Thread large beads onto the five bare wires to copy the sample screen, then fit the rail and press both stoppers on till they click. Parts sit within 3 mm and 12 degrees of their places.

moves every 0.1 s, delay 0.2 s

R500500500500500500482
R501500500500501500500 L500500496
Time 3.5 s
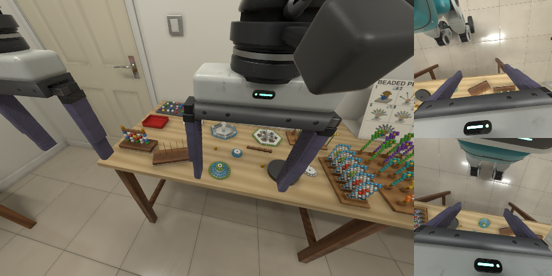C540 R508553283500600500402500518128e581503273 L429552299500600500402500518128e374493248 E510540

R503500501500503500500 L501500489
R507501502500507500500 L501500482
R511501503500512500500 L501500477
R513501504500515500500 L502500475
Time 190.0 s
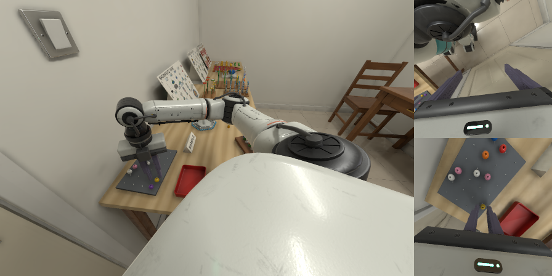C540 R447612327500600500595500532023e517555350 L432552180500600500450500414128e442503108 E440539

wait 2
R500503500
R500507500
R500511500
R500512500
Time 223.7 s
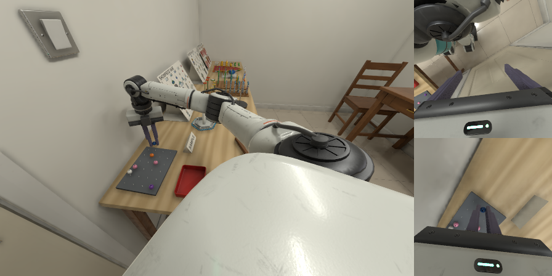C540 R435608370500600500595500532016e506552348 L432552180500600500450500414128e442503108 E440539

R549486506
R552490506
R552492506
R552492506
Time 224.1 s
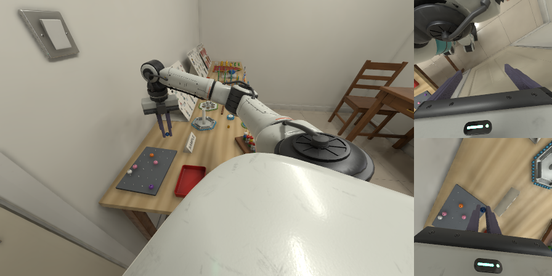C540 R454599373499600501595500532016e522548352 L432552180500600500450500414128e442503108 E440539

R552492506
R552492506
R552492506
R552492506
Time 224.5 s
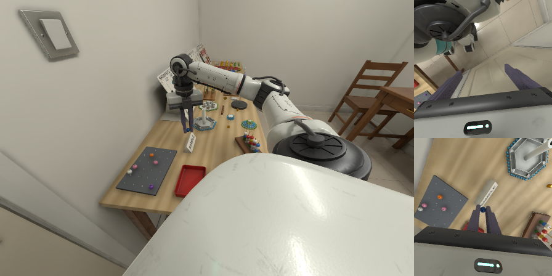C540 R477595376499600501595500532016e544545352 L432552180500600500450500414128e442503108 E440539

R551492506
R551492506
R551491506
R551491507
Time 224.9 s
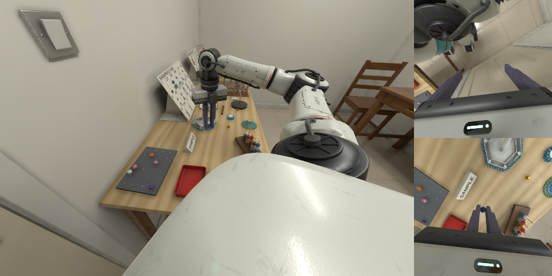C540 R500591378500600500595500532016e564538345 L432552180500600500450500414128e442503108 E440539

R552492507e529488477
R551492506e527490476
R550493506e523493478
R547496506e520492478
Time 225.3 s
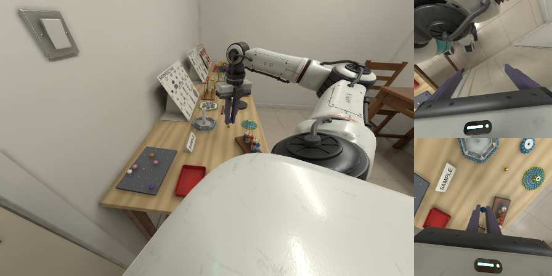C540 R523587381500600500595500532016e579531335 L432552180500600500450500414128e442503108 E440539

R536503505e514493483
R523509503e508497490
R510509502e504499495
R503506501e501501499
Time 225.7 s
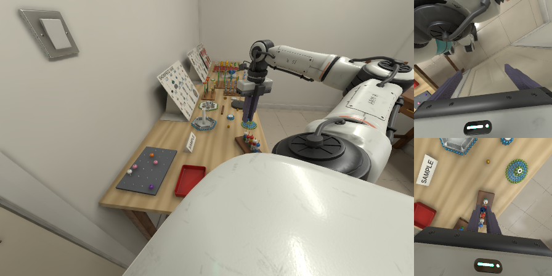C540 R541587383500600500595500532016e588528326 L432552180500600500450500414128e442503108 E440539

R500503500
hold
hold
hold
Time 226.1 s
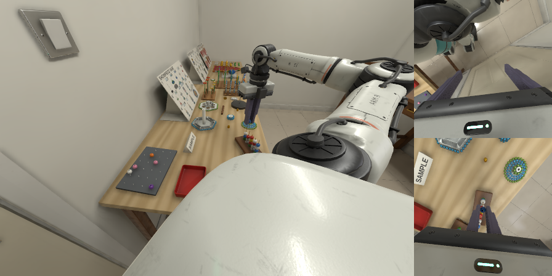C540 R543589384500600500595500532016e589528324 L432552180500600500450500414128e442503108 E440539

hold
R498505501
R497510502
R498511501
R500509501
R501506500
